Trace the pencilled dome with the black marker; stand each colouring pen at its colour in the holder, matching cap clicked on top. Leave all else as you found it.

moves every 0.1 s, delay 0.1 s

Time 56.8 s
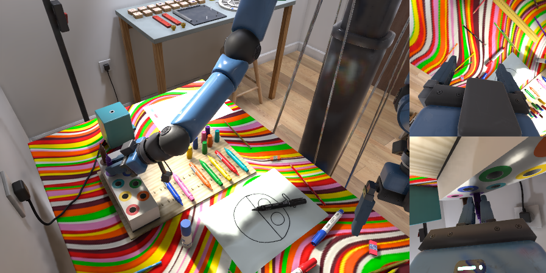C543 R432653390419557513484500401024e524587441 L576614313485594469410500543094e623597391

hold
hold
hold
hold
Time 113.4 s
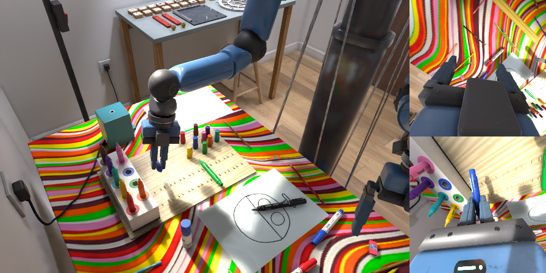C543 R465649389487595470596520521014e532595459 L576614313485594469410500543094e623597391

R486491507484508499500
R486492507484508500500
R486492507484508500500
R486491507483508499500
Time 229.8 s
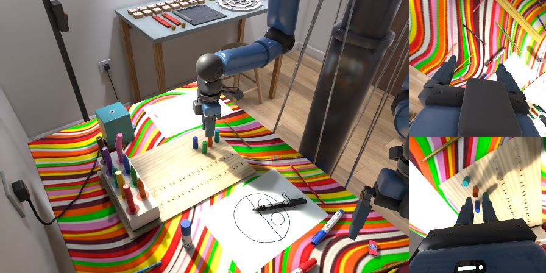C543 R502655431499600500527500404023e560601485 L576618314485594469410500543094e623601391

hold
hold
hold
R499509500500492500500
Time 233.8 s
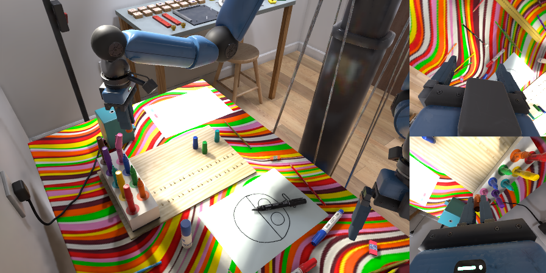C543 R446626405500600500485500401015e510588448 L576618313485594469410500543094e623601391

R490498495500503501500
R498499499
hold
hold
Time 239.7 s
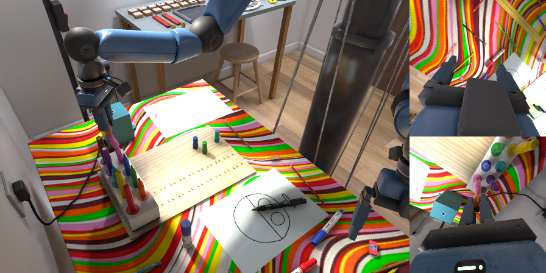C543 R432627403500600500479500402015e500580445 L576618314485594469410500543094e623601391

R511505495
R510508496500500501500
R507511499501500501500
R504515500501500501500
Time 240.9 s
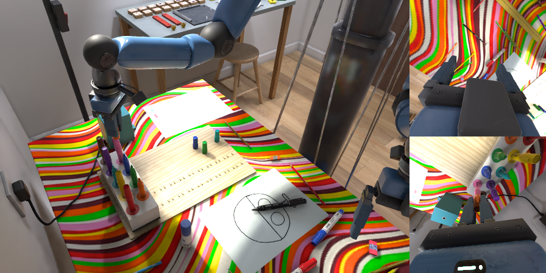C543 R438630402492600501479500402015e506585446 L577618314485594469410500543094e623600391

R503515500500500500500
R504516500500500500500
R504516500
R504516501501500499500
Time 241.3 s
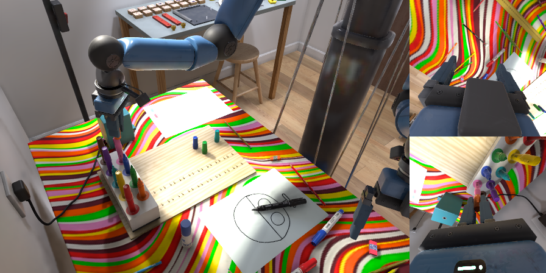C543 R439630401489599502479499402015e508586446 L576618314485594469410500543094e623601391

hold
R503516501
hold
hold
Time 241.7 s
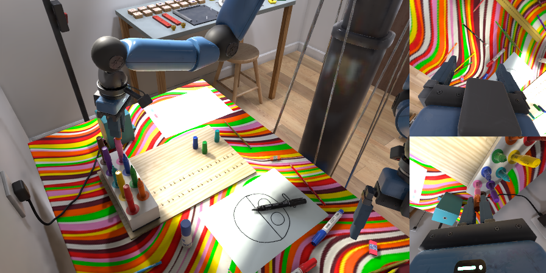C543 R440630401488599502479500402015e509587446 L576618314485594469410500543094e623601391

R501519501499500496500
R500521502499500495500
R500522502
R500521501500500496500
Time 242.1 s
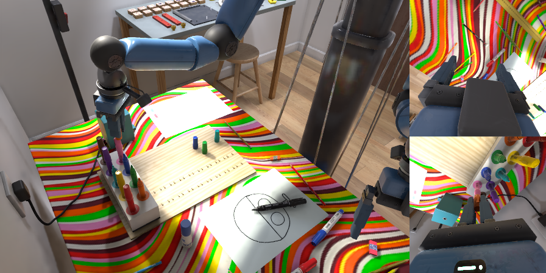C543 R440630401490599501479499402015e508586446 L577618314485594469410500543094e623600391

R498514501500500495500
R495506501500500494500
R492503502499500493500
R492501502499500494500
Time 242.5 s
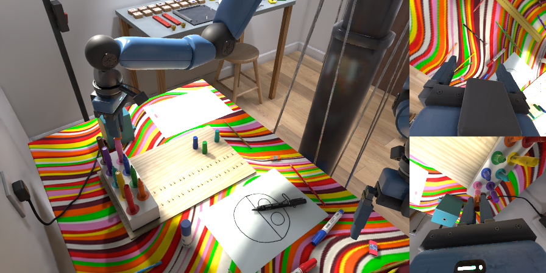C543 R439629401494600501479500402015e506585445 L576618314485594469410500543094e623601391

R496497502
R501494499
R507494491
R513498481500500501500
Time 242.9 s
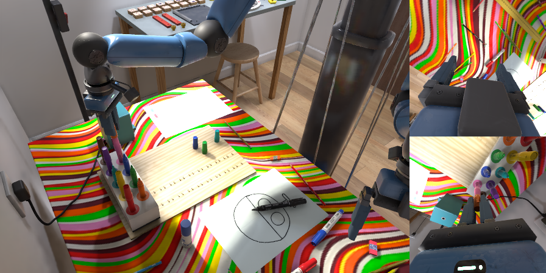C543 R437628401499600500479500402015e503583445 L576618314485594469410500543094e623601391

R520501470501500502500
R526502462501500502500
R527503459500500502500
R527503460
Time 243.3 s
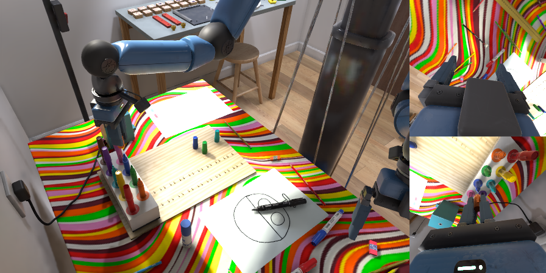C543 R443628391498600501479500402015e507582439 L576618314485594469410500543094e623601391

R525503464500500501500
R522505469500500501500
R515509478
R507511488
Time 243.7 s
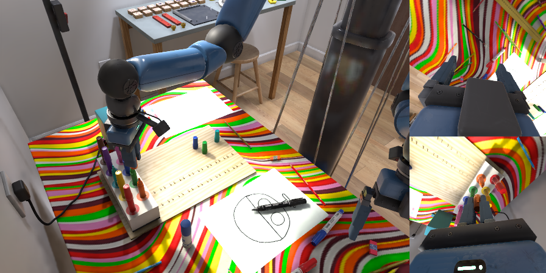C543 R455629374495600501479500402015e511580432 L576618313485594469410500543094e623601391

R502507496
R501502500
hold
hold
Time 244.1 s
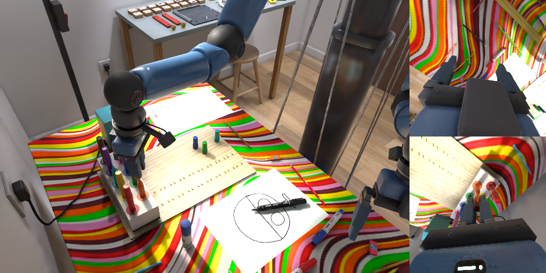C543 R458633370495600501479500402015e512580430 L576618313485594469410500543094e623601391

R500505501499500498500
R500511501499500495500
R500512500
R500510500500500499511
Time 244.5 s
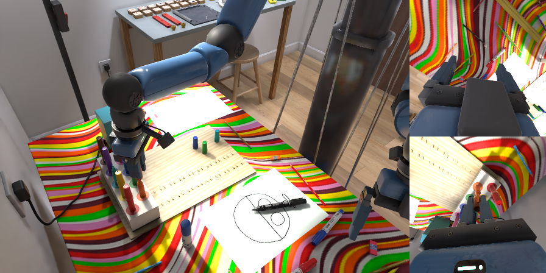C543 R458635370499600500479500402015e511579430 L576618314485594469410500543094e623601391

R500507501
R501503501
R501501500
hold
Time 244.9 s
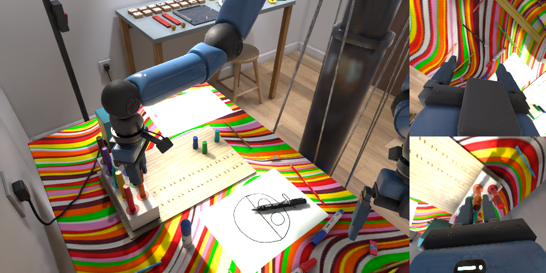C543 R458639370500600500479500402026e510579430 L576618314485594469410500543094e623601391

hold
hold
hold
hold
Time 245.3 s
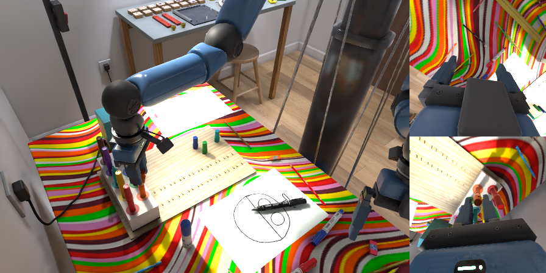C543 R458639370500600500479500402026e510579430 L576618314485594469410500543094e623601391

R500492501
R500483501500499500500
R500478501500495500500
R499478503500491500500
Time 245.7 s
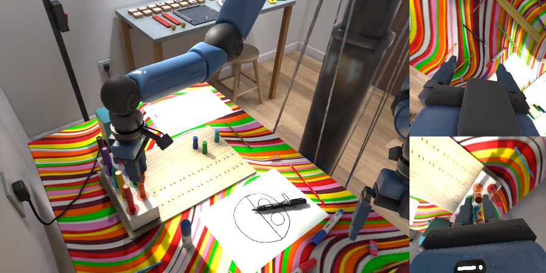C543 R458635370500600500479500402026e510579430 L576618314485594469410500543094e623601391

R498487507500486500500
R498497511500483500500
R501503518500482500500
R507505526500482500500
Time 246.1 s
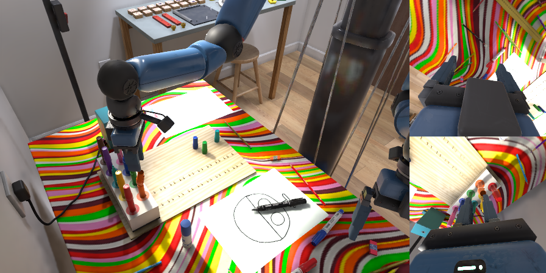C543 R457629373499600500499500400026e511580432 L576618313485594469410500543094e623601391

R515508535500482499500
R521510542500482500500
R525510545501481500500
R525510545501481500500
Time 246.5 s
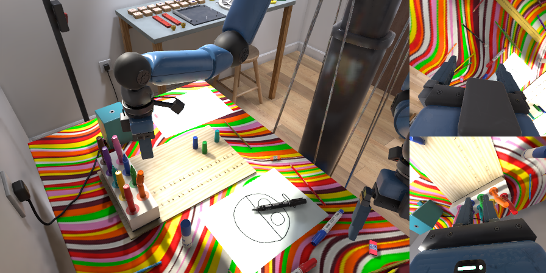C543 R461632385500600499523499403026e518590444 L576618313485594469410500543094e623601391

R524510545500482500500
R524511545500482500500
R524510545501482499500
R524511544501482499500
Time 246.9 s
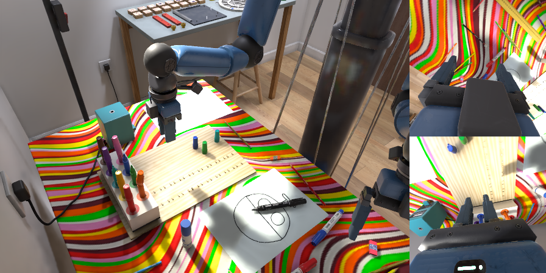C543 R474637407499600499553500415026e532599459 L576618314485594469410500543094e623601391

R524514540501483500500
R523519535501484500500
R520529523500485500500
R517537512500487500500
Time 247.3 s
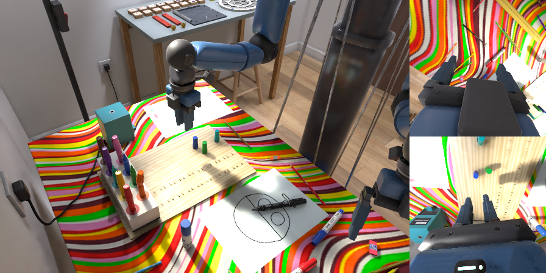C543 R485643425500600500573500432026e546602473 L576618314485594469410500543094e623601391

R513532508500489500500
R508521508500492500500
R504510505
R501503501500499500500
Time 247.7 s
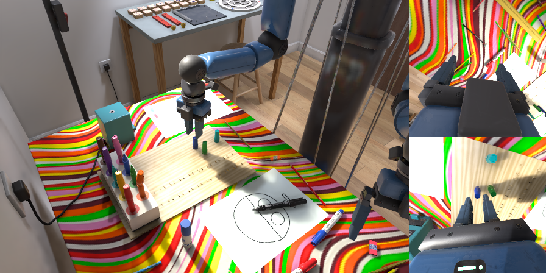C543 R491657430500600500584500446026e554602479 L576618313485594469410500543094e623601391

R500500500
hold
R500501500
R500509500
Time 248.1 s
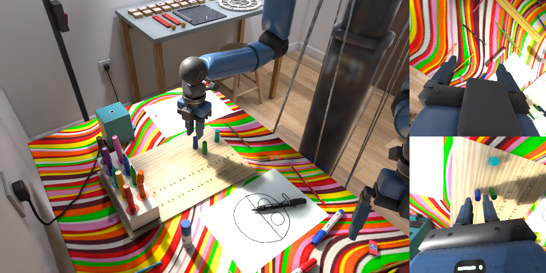C543 R491657430500600500584500447026e554602479 L576618314485594469410500543094e623601391

R500517499
R500520499
R500518500
R500512500
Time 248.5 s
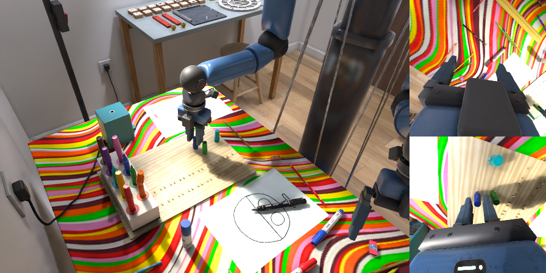C543 R491665430500600500584500446026e554602479 L576618314485594469410500543094e623601391

R500505500
R500501500
hold
R500500500500500500488
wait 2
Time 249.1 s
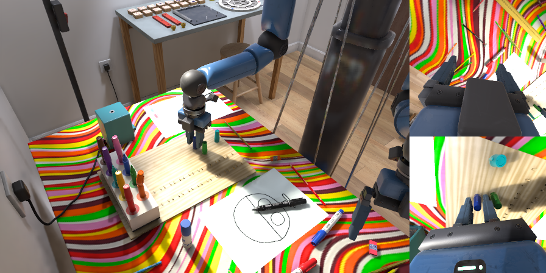C543 R491667430500600500584500446026e554602479 L576618314485594469410500543094e623601391

hold
hold
R500500500500500500496
hold
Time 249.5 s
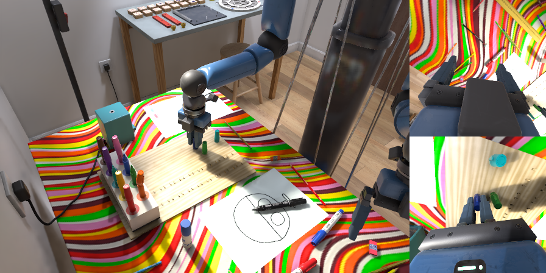C543 R491667430500600500584500446015e554602479 L576618314485594469410500543094e623601391

hold
hold
hold
R500506500
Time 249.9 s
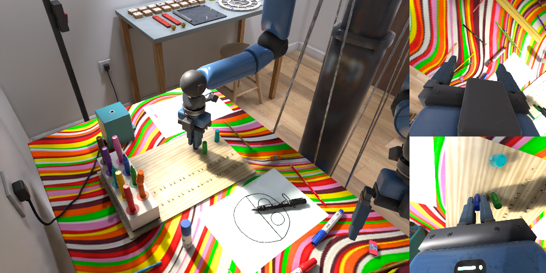C543 R491667430500600500584500446015e554602479 L576618314485594469410500543094e623601391

R500509500500500500490
R499499498500499500500
R497486494500498500500
R489474480500496500500
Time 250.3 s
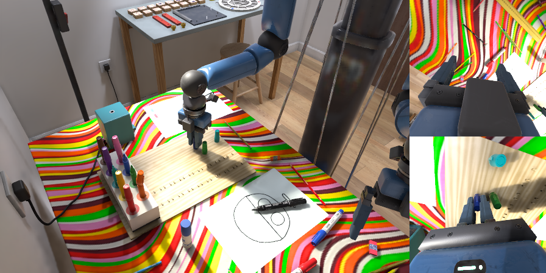C543 R491666429500600500585500447015e553602478 L576618314485594469410500543094e623601391

R484470467500495500500
R481470460500494500500
R480471458500493500500
R480471457500493500500
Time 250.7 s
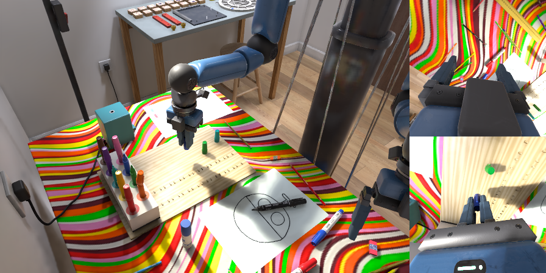C543 R483654415500600500589500454015e544602470 L576618314485594469410500543094e623601391

R480471457500493499500
R479471458500493499500
R479471458500493500500
R480471458499493501500
